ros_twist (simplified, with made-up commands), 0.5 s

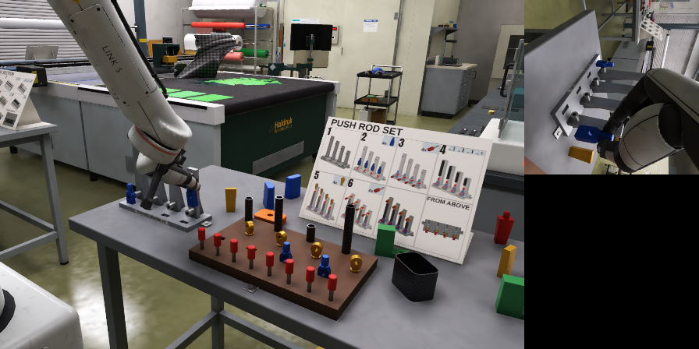R 595 93 122, 78 -2 -62, 2 100 0, 3, tips 21 48 176, 23 79 178, 9 65 89, -14 60 80, -31 59 72. Base. Camera -53 -539 462, 79 51 -33, 55 -83 2

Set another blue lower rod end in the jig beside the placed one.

twist: {linear: {x: -0.013, y: 0.234, z: -0.004}, angular: {x: 0.00, y: -0.12, z: -0.01}}
gripper: {position: 0.000}
thumb: {thumb_x: 0.000, thumb_y: 0.000, thumb_z: 0.000}
index: {index_x: 0.000, index_y: 0.000, index_z: 0.000}
middle: {middle_x: 0.000, middle_y: 0.000, middle_z: 0.000}
ring: {ring_x: 0.000, ring_y: 0.000, ring_z: 0.000}
little: {little_x: 0.000, little_y: 0.000, little_z: 0.000}
cmd_vel: {linear: {x: 0.000, y: 0.000}, angular: {z: 0.000}}
